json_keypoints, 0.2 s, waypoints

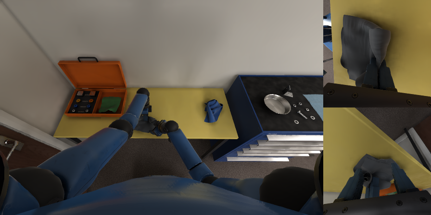R 468 47 53, 35 44 -83, -78 62 0, 61. L 556 113 29, -24 0 -97, 97 -1 -24, 7. Base. Head 0 57. Camera 100 0 887, 54 0 -84, 0 -100 0
{"right": {"points": [426.4, -5.9, 152.6, 499.9, 21.7, 53.3, 436.8, 72.0, 53.3]}, "left": {"points": [584.4, 112.9, 145.5, 569.0, 112.8, 25.7, 542.4, 112.9, 32.2]}, "base": [0.0, 0.0, 0.000], "head": [0.000, 1.001]}

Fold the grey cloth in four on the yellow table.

{"right": {"points": [426.4, -6.0, 152.6, 499.9, 21.6, 53.4, 436.8, 71.8, 53.3]}, "left": {"points": [581.5, 112.9, 161.8, 565.8, 112.7, 42.1, 539.9, 112.9, 48.4]}}
